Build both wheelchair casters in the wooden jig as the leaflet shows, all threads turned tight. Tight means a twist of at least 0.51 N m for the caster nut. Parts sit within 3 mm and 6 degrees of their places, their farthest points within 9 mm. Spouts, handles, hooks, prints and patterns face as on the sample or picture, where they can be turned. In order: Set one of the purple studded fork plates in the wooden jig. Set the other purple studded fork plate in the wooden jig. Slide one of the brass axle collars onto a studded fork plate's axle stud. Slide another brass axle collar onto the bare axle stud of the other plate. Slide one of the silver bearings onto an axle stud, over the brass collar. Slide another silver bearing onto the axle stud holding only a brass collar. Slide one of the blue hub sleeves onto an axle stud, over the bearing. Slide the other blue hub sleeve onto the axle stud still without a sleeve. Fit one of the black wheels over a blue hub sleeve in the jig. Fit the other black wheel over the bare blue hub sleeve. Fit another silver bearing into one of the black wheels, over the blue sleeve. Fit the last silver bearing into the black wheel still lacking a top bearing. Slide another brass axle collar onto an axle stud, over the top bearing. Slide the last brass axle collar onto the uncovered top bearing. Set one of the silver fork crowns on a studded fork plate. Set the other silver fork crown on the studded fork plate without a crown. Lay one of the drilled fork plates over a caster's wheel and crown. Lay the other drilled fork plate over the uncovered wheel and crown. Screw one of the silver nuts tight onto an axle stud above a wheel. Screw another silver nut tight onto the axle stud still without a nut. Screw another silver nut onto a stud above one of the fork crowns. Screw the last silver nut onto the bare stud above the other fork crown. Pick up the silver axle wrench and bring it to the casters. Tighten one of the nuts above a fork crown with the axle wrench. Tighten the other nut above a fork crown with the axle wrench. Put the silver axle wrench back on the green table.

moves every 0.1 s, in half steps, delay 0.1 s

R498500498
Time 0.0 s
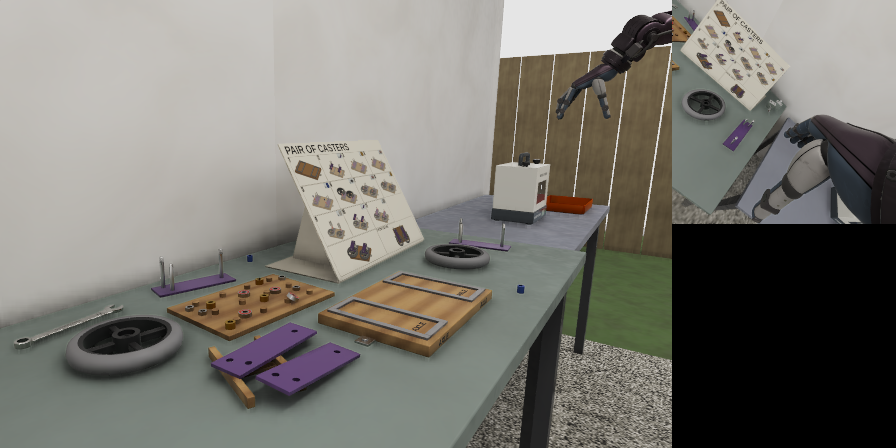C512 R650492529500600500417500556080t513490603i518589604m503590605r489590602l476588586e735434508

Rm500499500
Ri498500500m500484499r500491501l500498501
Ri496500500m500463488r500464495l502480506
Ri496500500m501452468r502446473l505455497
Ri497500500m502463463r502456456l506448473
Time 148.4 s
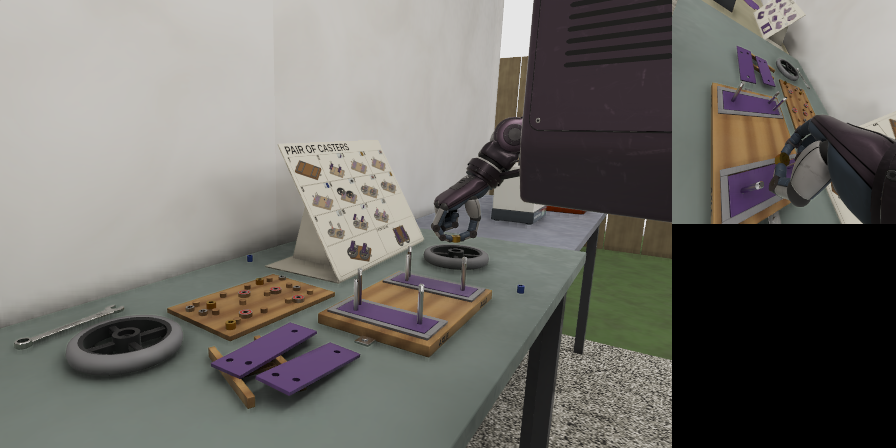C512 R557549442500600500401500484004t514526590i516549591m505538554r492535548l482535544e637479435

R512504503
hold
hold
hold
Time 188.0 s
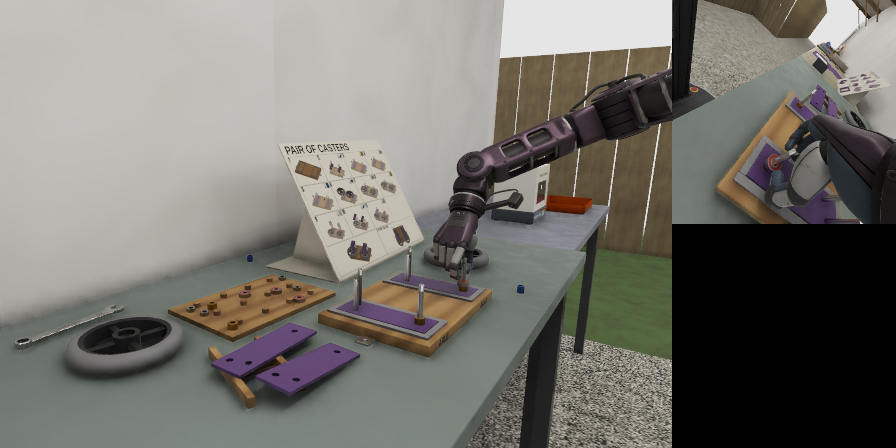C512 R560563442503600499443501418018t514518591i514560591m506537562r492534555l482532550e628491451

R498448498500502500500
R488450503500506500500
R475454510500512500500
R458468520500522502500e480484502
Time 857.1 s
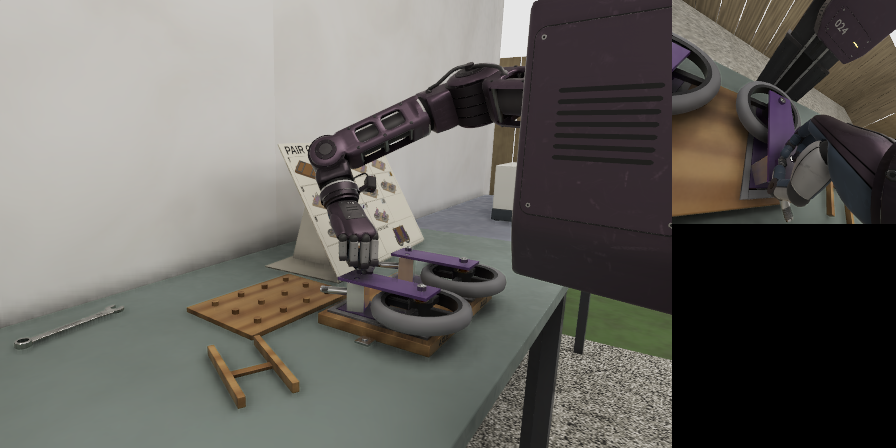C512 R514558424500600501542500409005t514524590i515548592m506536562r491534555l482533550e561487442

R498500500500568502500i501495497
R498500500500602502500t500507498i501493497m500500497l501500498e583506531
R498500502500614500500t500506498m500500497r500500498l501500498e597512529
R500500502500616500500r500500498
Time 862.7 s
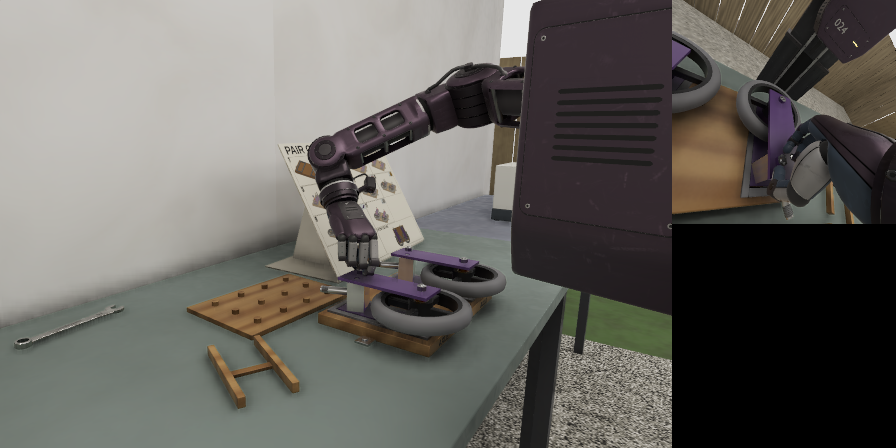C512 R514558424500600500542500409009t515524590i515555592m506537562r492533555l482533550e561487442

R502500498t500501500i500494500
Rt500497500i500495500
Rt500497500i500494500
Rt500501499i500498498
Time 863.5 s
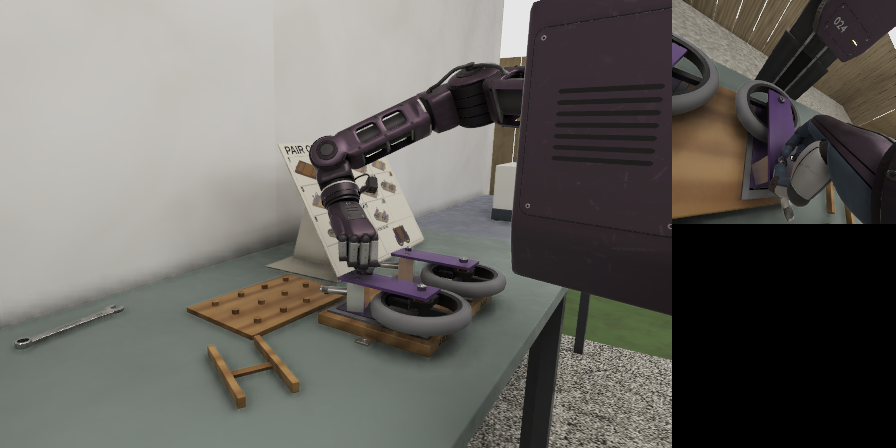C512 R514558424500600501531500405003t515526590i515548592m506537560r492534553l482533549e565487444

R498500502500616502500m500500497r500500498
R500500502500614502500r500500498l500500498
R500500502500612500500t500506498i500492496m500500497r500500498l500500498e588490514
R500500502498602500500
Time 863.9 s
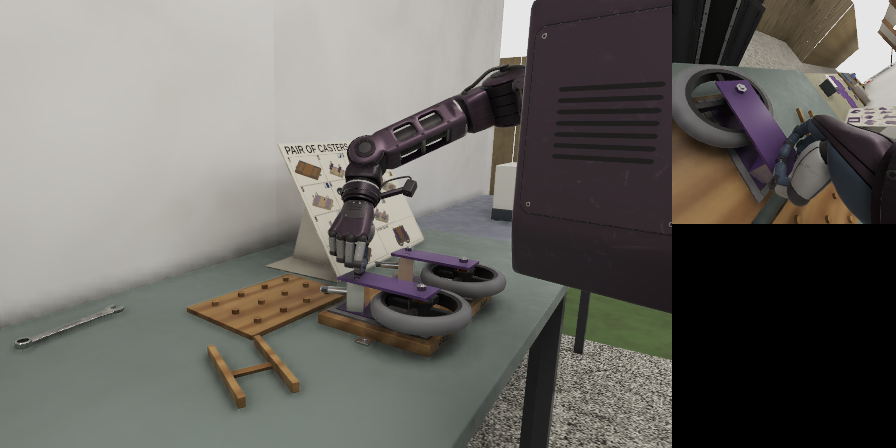C512 R514558425500600501463501407003t515527590i517548592m506537557r492534551l483534547e579486448

R500500502498588502500m500500498r500500498l500500498e544468500
R500500502500572502500m500500498e518458494
R500500502500560500500e501454492
R502500502500550500500m500501498r499501499l500501499e489456489
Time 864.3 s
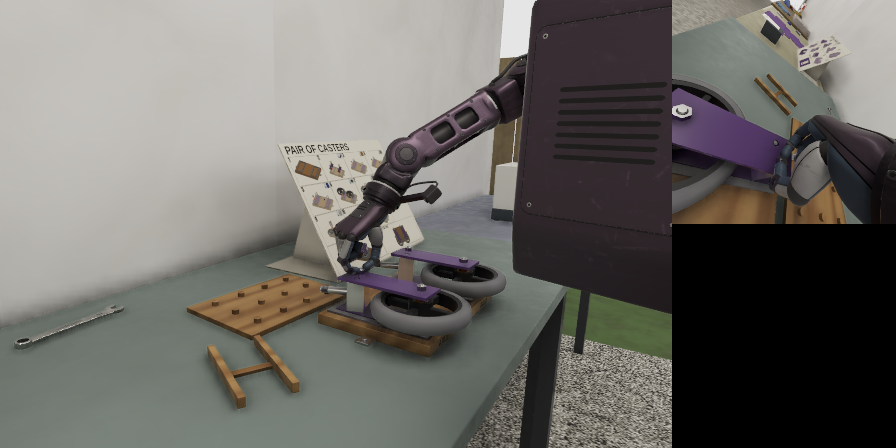C512 R514558425500600501415501448003t515527590i515548592m506537554r492533549l482534545e588480448

R502502500498546500500e506486497
R502502498498546500500e531536509
R504502500500552500500
R504502502502560500500t501505498r500501499l500501499
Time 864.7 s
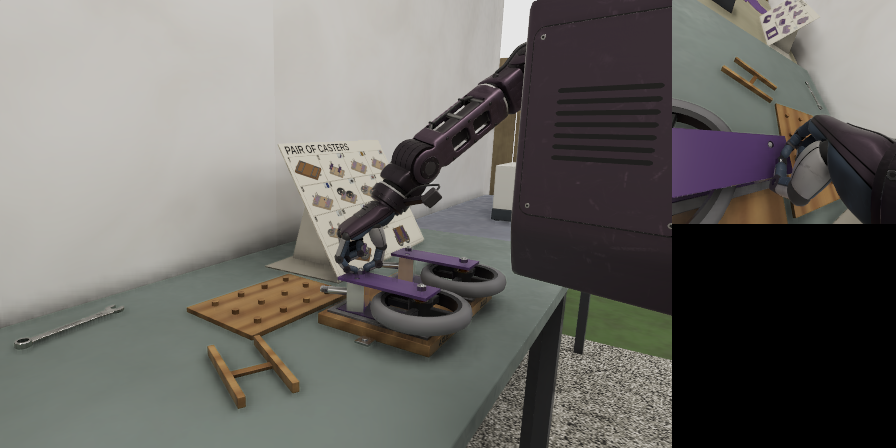C512 R514558425500600500402500479003t514527590i515548592m506538553r491534548l482534544e590478448

R502500502502572500500
R502500502502586500500
R504500502500600502500e458534500
R504502500500610502500e421510493
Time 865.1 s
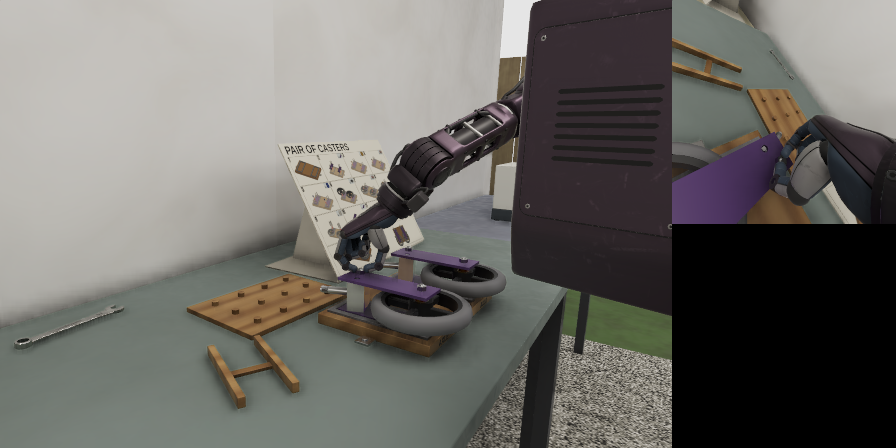C512 R514558425501600500404501529003t515528590i515549593m506538553r491535547l482535543e592490449

R504502498500616500500e384462480
R504500498502600500500e374422465
R504500500504558500500e417436469
hold
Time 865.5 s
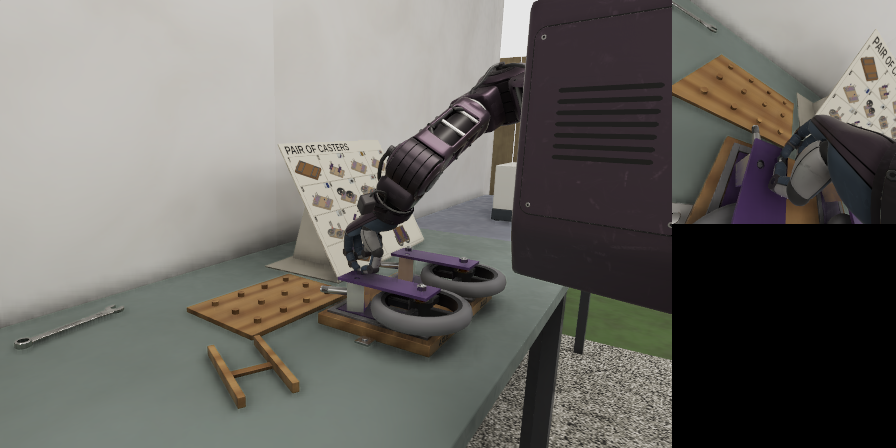C512 R515558426500600499450501587003t515527590i515548592m506538553r491535547l482535543e572484446

hold
hold
R502500498t499505498r500501500e498492498
R502498498t500502499i501497498e498488496
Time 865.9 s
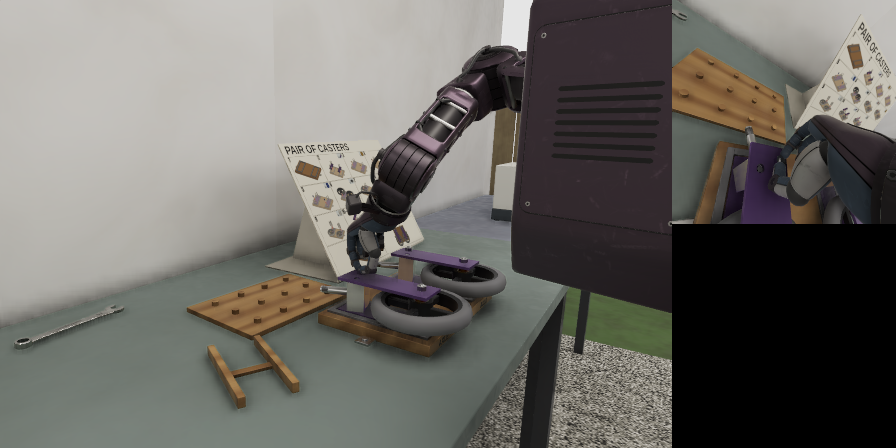C512 R515558426500600500458500591003t516527590i515548592m506538553r491535547l482535543e568480444

Rt500499500i500501500r500499500e498490496
R502498498500492500500t500497500i500503500r500499500
R498500498500454500500t499494501i499505500e531484507
R496500498500412500500t499495500i499509499m500499504r500500503l500498502e578498523
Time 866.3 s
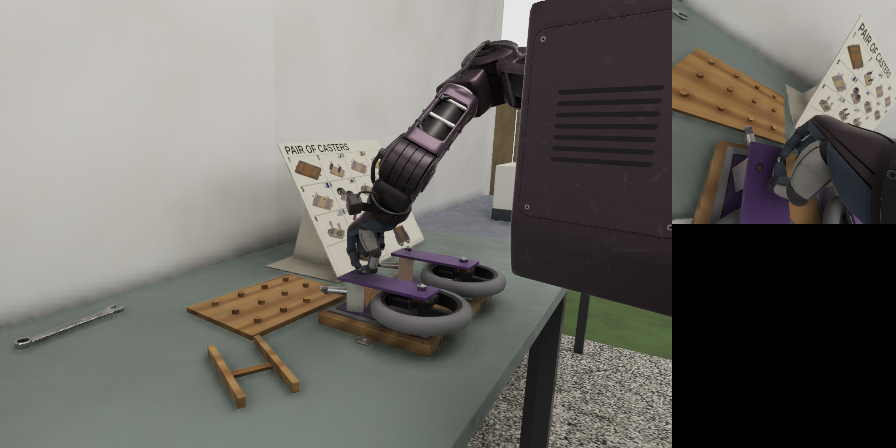C512 R515558426500600500457500590005t516526590i515549592m506538553r492535547l482535543e568478444

R498500496500390500500t499499500i499506499m500500505r500499503l500499502e609526530
R498500498500386500500m500500505r500499506l501498505e609536524
R498498498500396500500m499500505l500500503e581520513
R496498496500408502500m499500504l500500502e549504504
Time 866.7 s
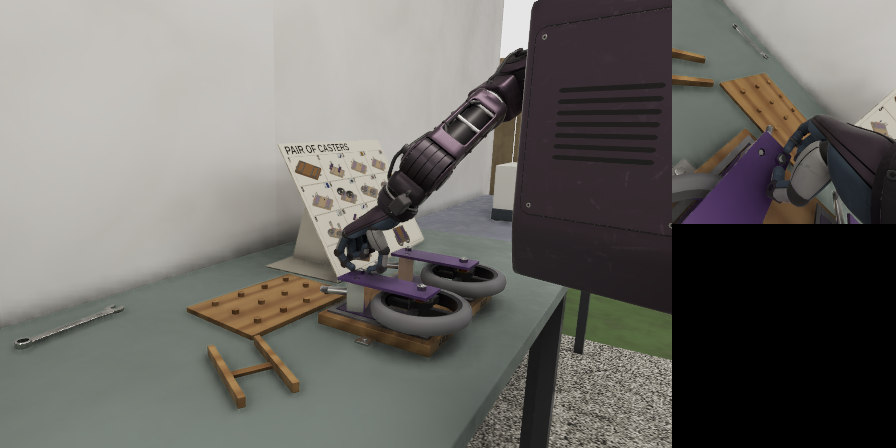C512 R515558426501600500406501533011t515523590i514556591m506537558r492534552l482533546e589482448

R494498497500424502500m500499504r500500502l500500501e522490500
R496498498500436502500r500500502l500500501e500480496
R498498498500446500500e488476495
R498498498500450500500l500500501e492496499
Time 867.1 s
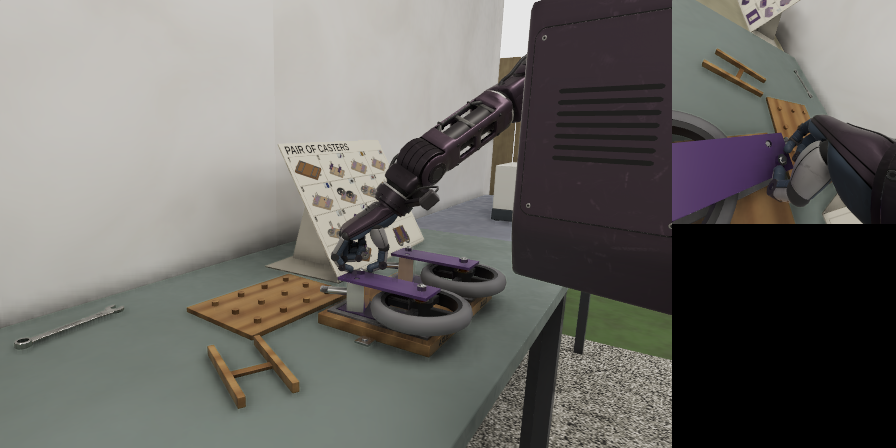C512 R514558425500600500401500486011t515523590i514556591m505536562r492534554l482533548e591480448

R496500498500452500500
R498500496500448500500l501499502
R499500494500440500500
R501500494500430500500
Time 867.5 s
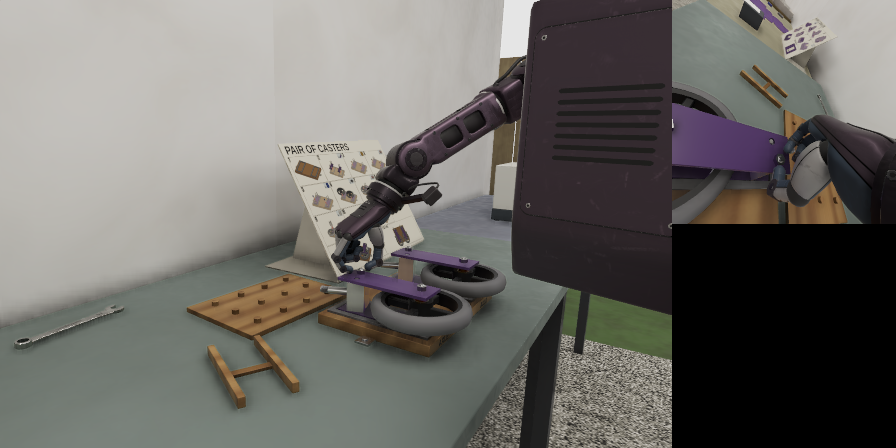C512 R513558426500600501414501448011t515523590i514556591m506536562r492534555l482533550e590486449

R499500494500416500500
R499500494500400500500e444538497
R499500494500390500500e419522489
R499500494500386500500e410504484
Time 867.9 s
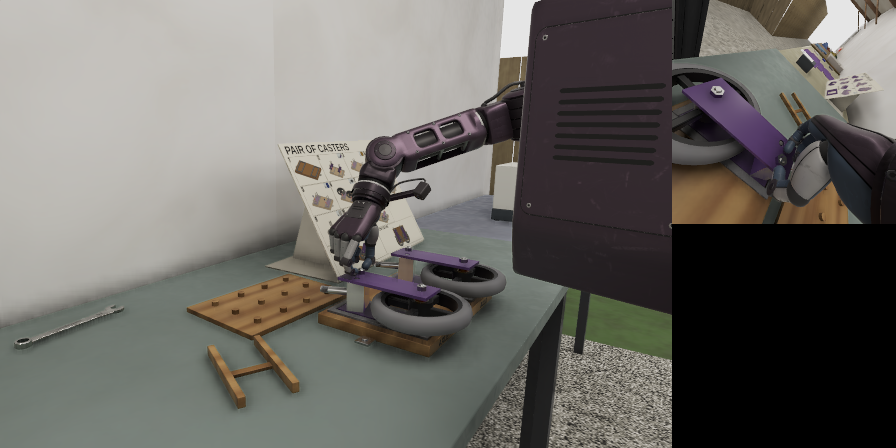C512 R514558425500600500461500408011t515523590i514556591m506536562r492534555l482533550e580495448

R501500494500382500500
R502500496502390500500
R502498498502430500500e425436469
hold
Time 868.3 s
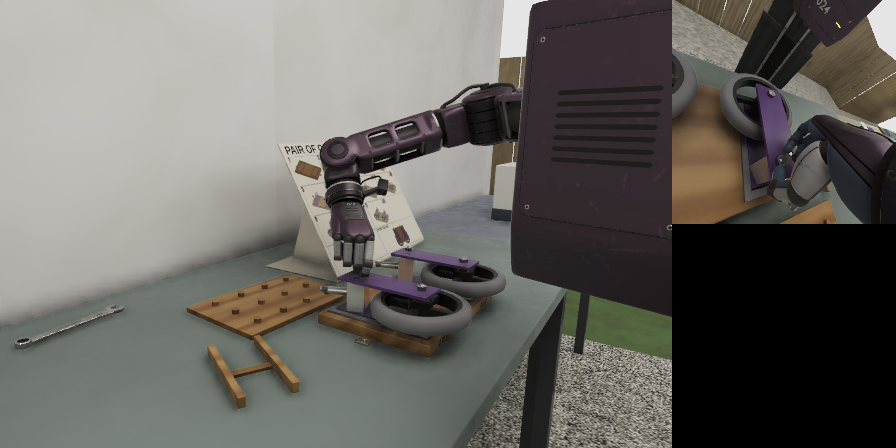C512 R514558424500600499530499405011t515523590i514556591m506536562r492534555l482533550e566493444

R502500500502494500500
hold
R500500498
R500498496t500505500i500496500
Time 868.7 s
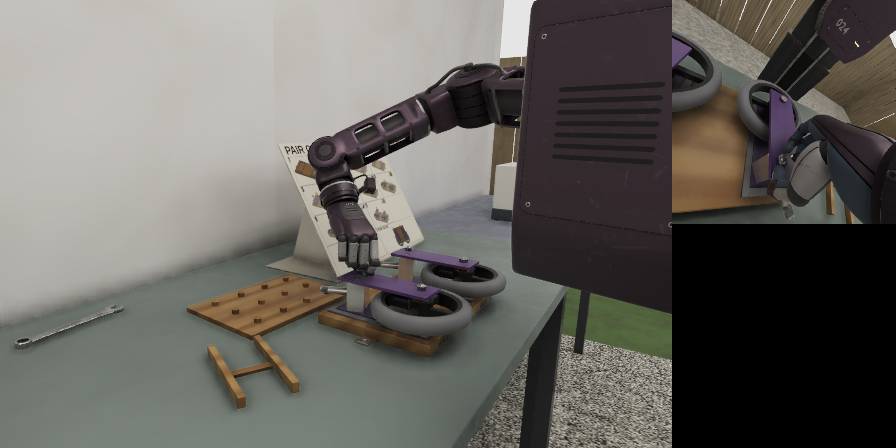C512 R514558425500600500542500409011t515523590i514556591m506536562r492534555l482533550e561487442

R501496494
Ri500496500
R502500496500500498500t500501500i501495500
Rt500497500
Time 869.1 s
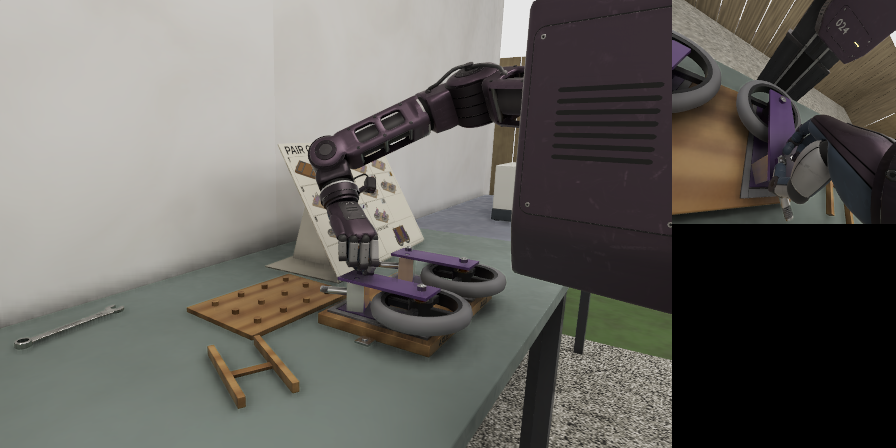C512 R514558424500600500542500409005t514526591i515553591m506536562r492534555l482533550e561487442

Ri500495500
Ri500495500
hold
R500500500502526500500t500501500i500500499
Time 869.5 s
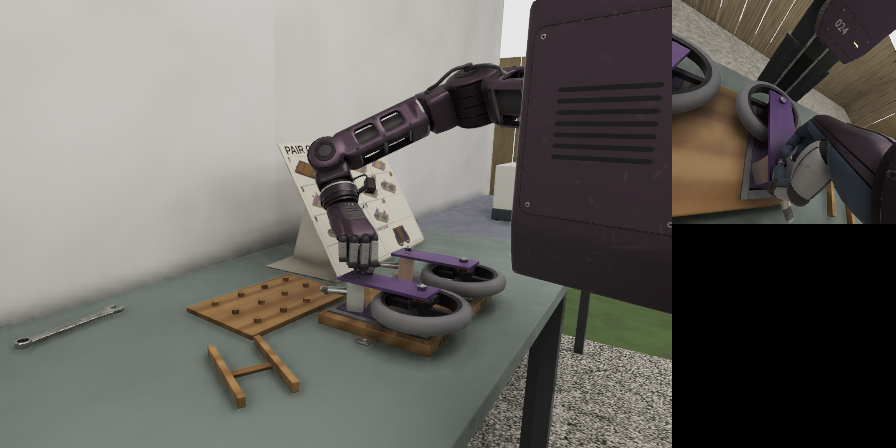C512 R514558424501600500542500409005t514524590i515548592m506536562r492534555l482533550e561487442

R498500500502568500500t500504499i500498498m500500499r500500499l500500499e550494520
R498500502500600502500t501507498i501495497m500500497r500500497l500500498e585504531
R498498502500614502500t501507497i501494497e601512531
R498498502500616502500i501492497m500500497l501500498
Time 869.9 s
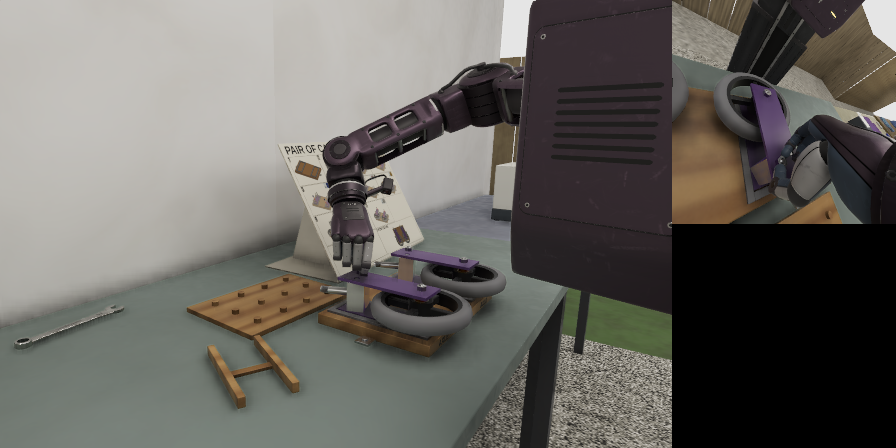C512 R514558424501600501504501400004t514526590i515548591m506536561r492534554l482533549e570487446

R500500502500612500500i502492496m500500497r500500498l501501498
R500500502500600500500t501505498r500500498
R502500502500586500500m500500497r500500498l500500498e542468500
R502500502500572502500r500500498l500500498e526468498
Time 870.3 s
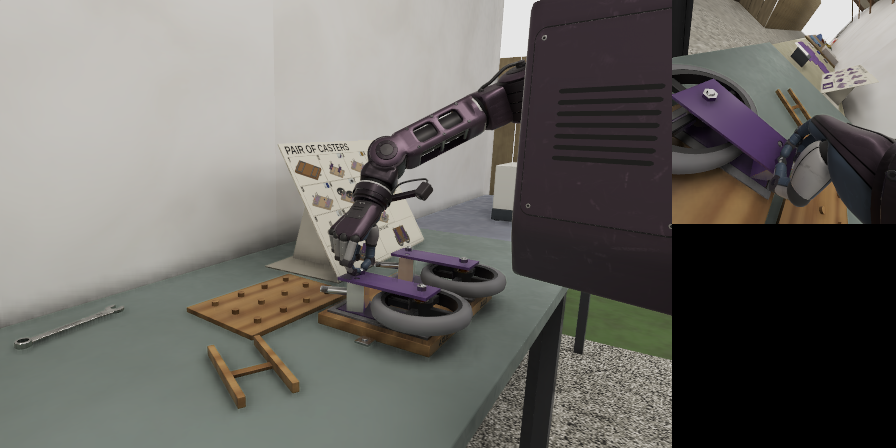C512 R513558425501600501432501426003t514527590i516548592m506536557r492534552l483533547e585484448

R502500500500560502500e507462493
R502500500500552500500m500500498r500500498l500500498e493458491
R504500498500548500500e506486497
R504502498500548500500e531534509
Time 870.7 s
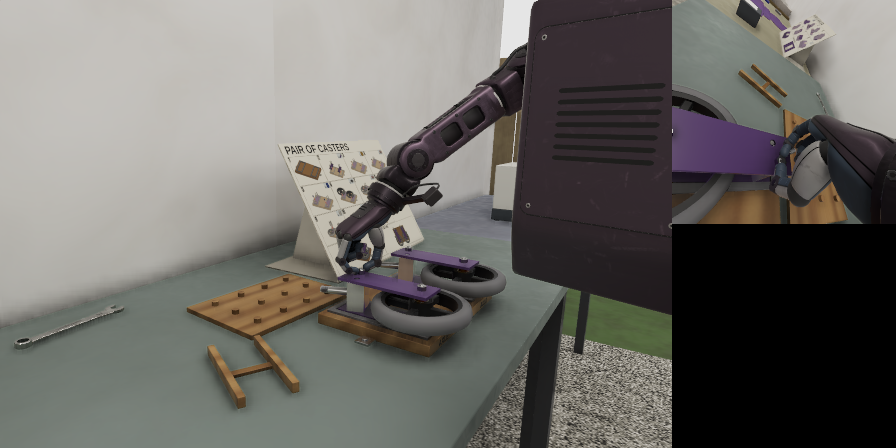C512 R514558425501600501407501463003t514527590i517548592m506536555r492533550l482533545e588477447

R504502500500552500500m500501499r500501499l500501499
R504500500500562500500
R502500502502572500500
R502502502502584500500
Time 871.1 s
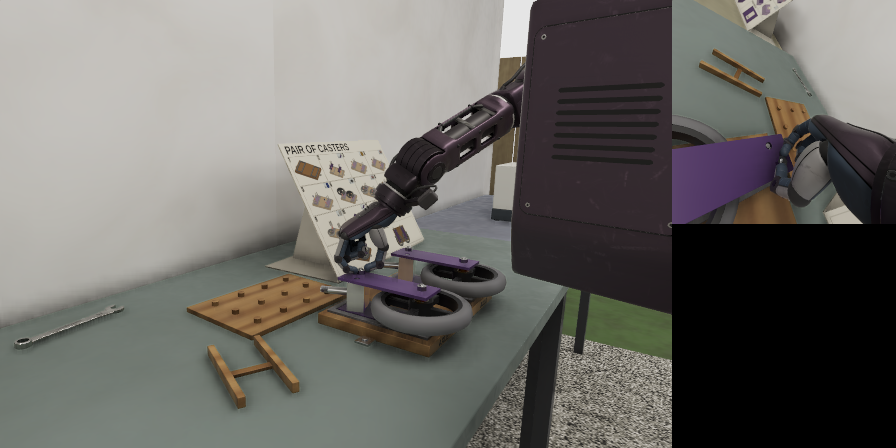C512 R514558425501600500400501500004t514527590i517549593m506537553r492534548l482534543e593485449

R504502502502598502500i500491495m500501499r499501499l500501499e458534500
R504502500502608502500e423502495
R504502498502614500500e384460480
R504502496502614498500t502504499r500501499e353408455
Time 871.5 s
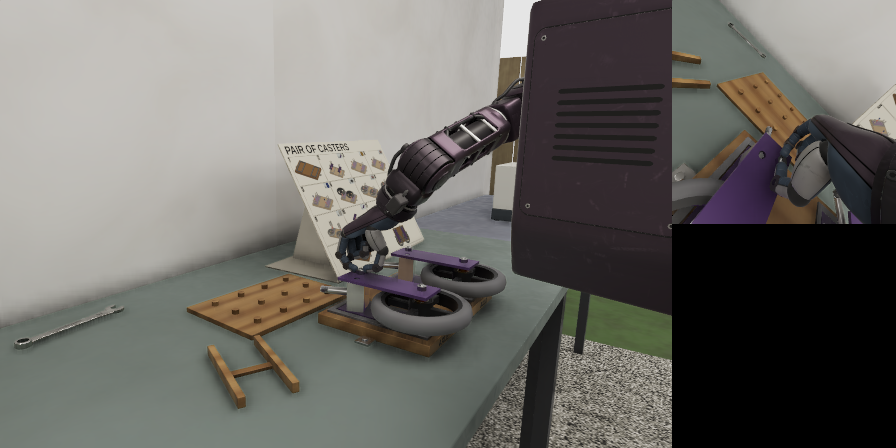C512 R514558425500600499421501561003t514527589i516548592m506538553r491535547l482535543e585491449

R506502497504616498500e349392431
R506500499504594500500e387420432
R506500499504550500500
hold
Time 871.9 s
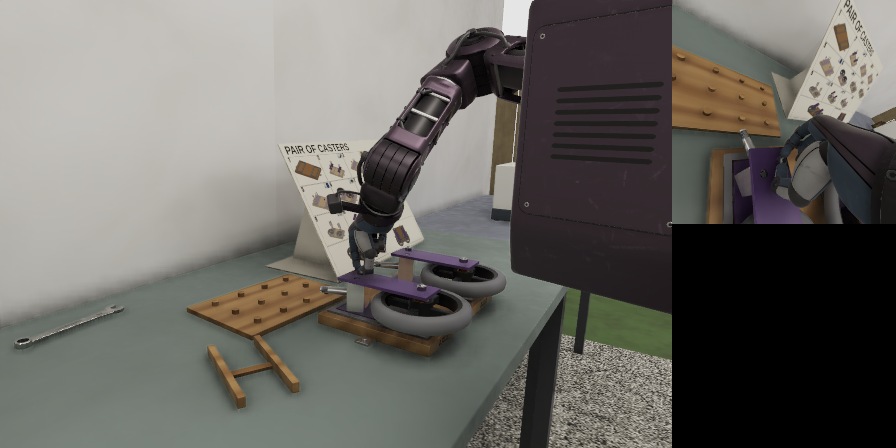C512 R515558425500600500485500599004t513527589i515549592m506538552r491536547l482535542e559473438

hold
hold
Rt501504499i501494496e493492495
R500500498t500501500i500498499
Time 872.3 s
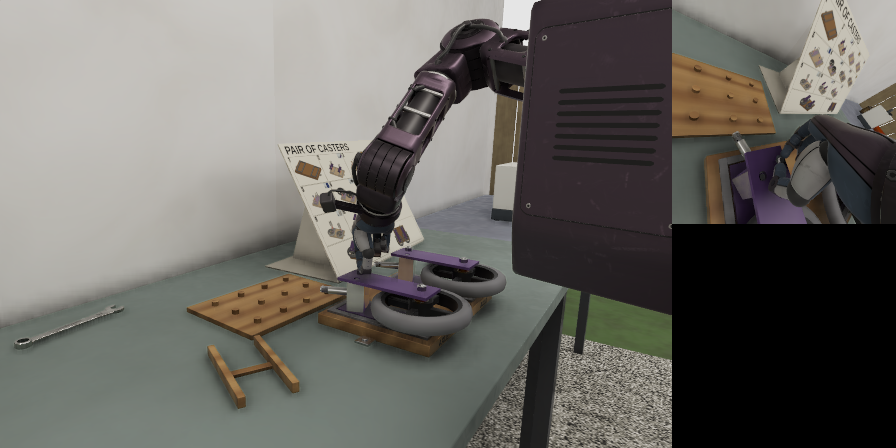C512 R515558426500600500492500600004t515526590i515548592m506538552r491536547l482535542e557472437

Rt500499500i500501500
R500500498500492500500t500496500i500503500e497488494
R498500498500454500500t499494500i499506500e516476499
R496500500500412498500t500496500
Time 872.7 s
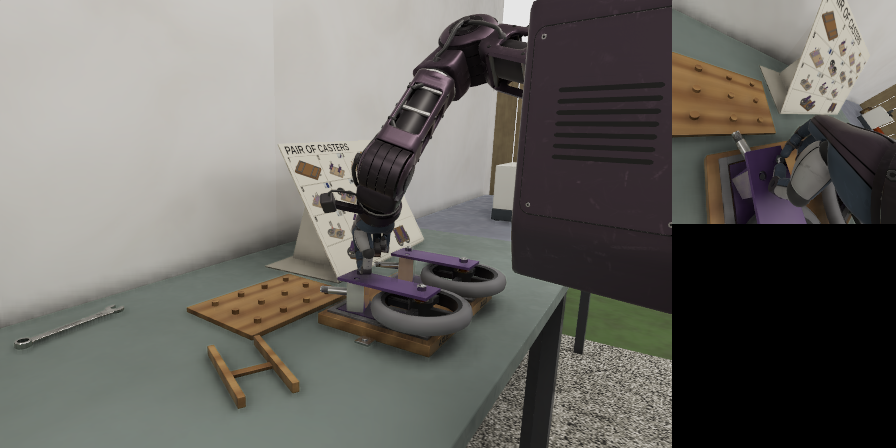C512 R515558426500600500486500599007t515524590i515550592m506538552r491536547l482535542e557469436

R498500498500390498500t500501500i499505500m500499503r500500502l500499501e593512548
R498498498500384500500m500498506r500499503l500498504e626546563
R498500500500386502500m500499507r500498506l500499503e631560554
R498500500500390500500m500499506r500499503l501499505e616552536
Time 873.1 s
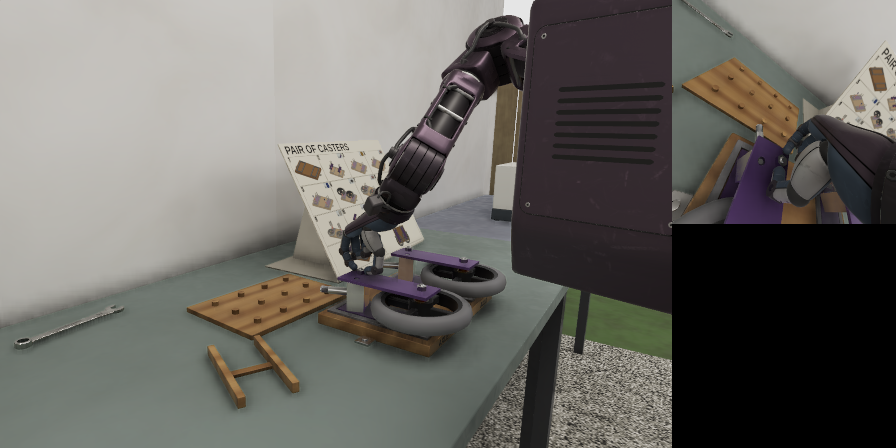C512 R514558425501600500428501569011t514523590i514555592m506537555r492535548l481534544e572472443

R496498498500400500500m500500504r500500502e582536519
R496498496498414502500r500500502l501499503e545514506
R496498496498428502500e514492499
R498498498498440500500m499500501l500500502e491470493
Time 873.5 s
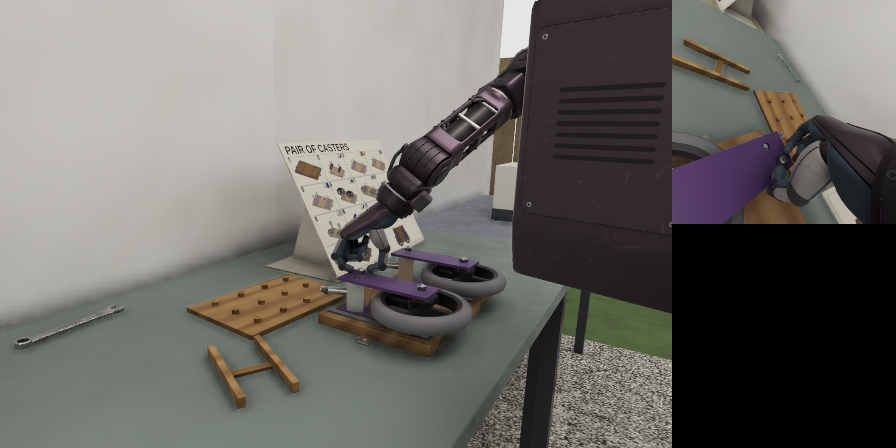C512 R514558425501600500400501499010t515523590i514556592m506536561r492534553l482533549e589478448

R498498498500450500500r500500502e475460488
R496498500502458502500e483482493
R496500498502458502500
R500500496500452500500r500500501
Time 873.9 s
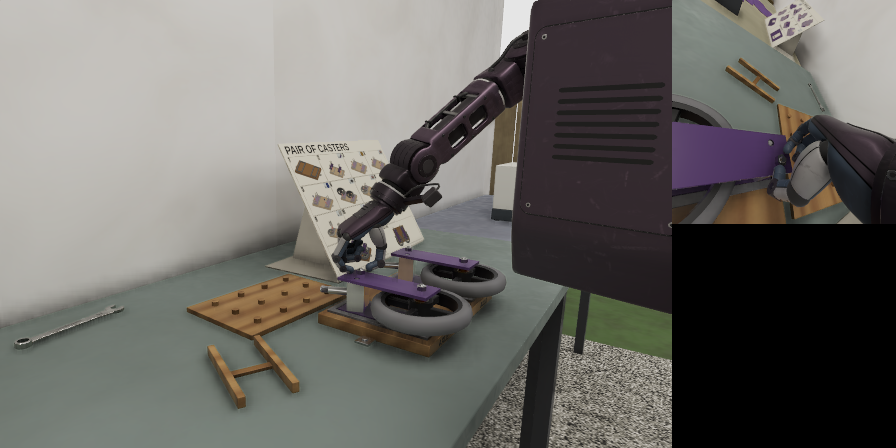C512 R513558426501600501406501465010t515524590i514556592m505536562r492534555l482533550e587476447

R502500496498442498500
R502500496498432500500
R499500494500416500500
R497500494500400500500e447540497
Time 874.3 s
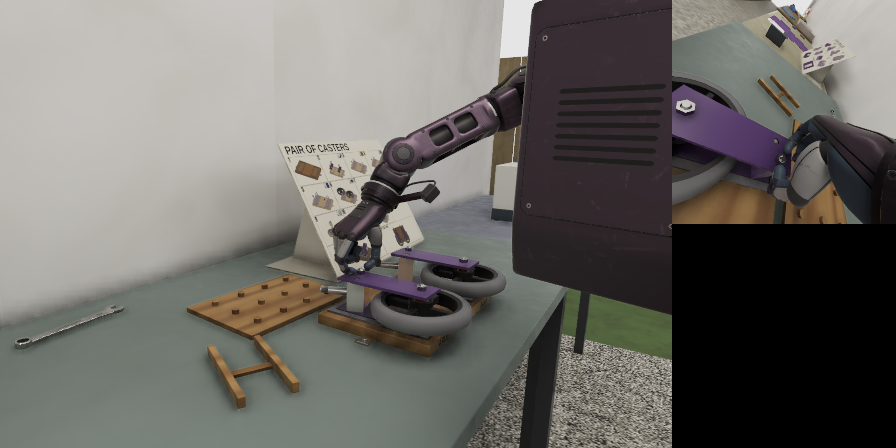C512 R514558425501600500424501435010t515524590i514556592m505536562r492534555l482533550e589488449

R499500494500390500500
R499500494500386500500e412510484
R501500494500412500500
R500498496500456500500
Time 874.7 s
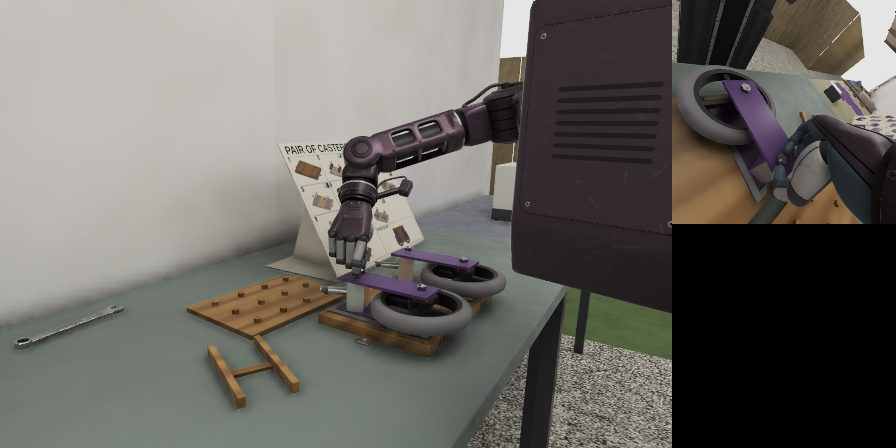C512 R513558424500600500498500400010t515524590i514556592m505536562r492534555l482533550e572494447

hold
hold
hold
R502498496502460500500t500504501i501495500
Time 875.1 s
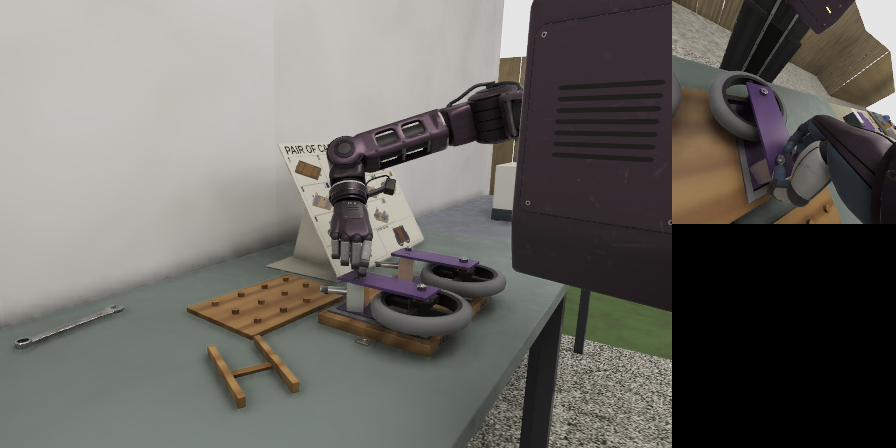C512 R514558424500600500508500400010t515524590i514556592m505536562r492534555l482533550e571494446

R503498494502424500500
R502500496502438498500t500504500i501495499e429434468
Rt500498500i501494500
Ri500495500
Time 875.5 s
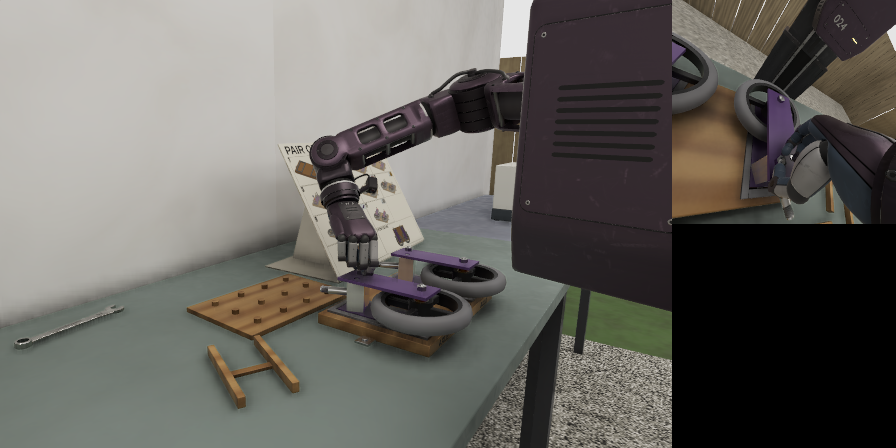C512 R514558424500600500542500409005t515526591i515551592m505536562r492534555l482533550e561488442

Ri500495500
R502500498500500500500t500501499i500498499
Rt500506497i501495496m500500499r500500499l500500498
Rt501510496i502491494m501500497r500500497
